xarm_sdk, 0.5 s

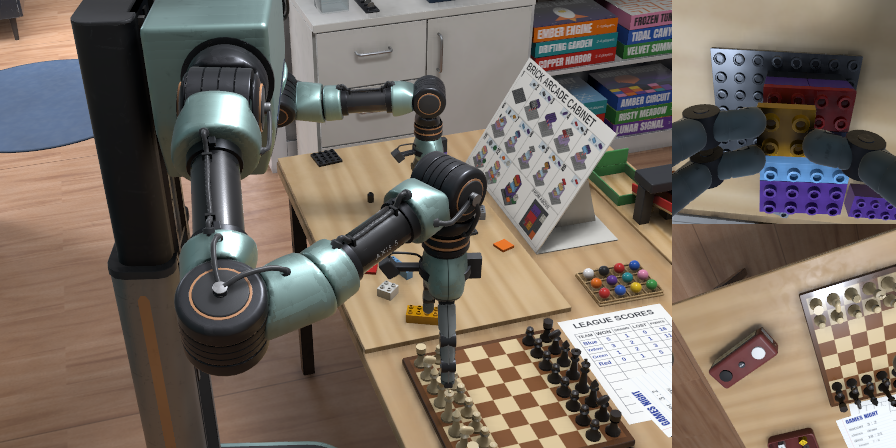R 350 -359 325, 0 0 -100, 0 100 0, 126, tips 0 -75 146, 12 74 147, -12 74 147. L 400 386 99, 0 0 -100, -34 94 0, 19, tips 0 18 129, 12 -17 131, -12 -17 131. Base. Camera 233 -1289 1107, -2 84 -54, 100 0 -3
right.set_servo_cartesian([349.6, -358.9, 325.4, 180.0, -0.1, -180.0])
right.set_gripper_position(850)
right.move_thumb(0.0, -74.9, 145.6)
right.move_index(11.5, 73.6, 146.7)
right.move_middle(-11.5, 73.6, 146.7)
left.set_servo_cartesian([399.9, 386.3, 98.7, 180.0, 0.2, -160.3])
left.set_gripper_position(125)
left.move_thumb(0.0, 18.5, 129.4)
left.move_index(11.5, -17.2, 130.8)
left.move_middle(-11.5, -17.2, 130.9)
base.move(0.0, 0.0, 0.0)

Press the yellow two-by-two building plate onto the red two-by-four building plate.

right.set_servo_cartesian([349.9, -359.3, 325.2, 179.9, -0.1, -180.0])
left.set_servo_cartesian([399.8, 386.7, 80.2, 180.3, 1.8, -160.3])
left.set_gripper_position(22)
left.move_thumb(0.0, 16.4, 128.4)
left.move_index(11.5, -14.6, 129.6)
left.move_middle(-11.5, -15.3, 130.4)
base.move(0.1, 0.0, 0.0)
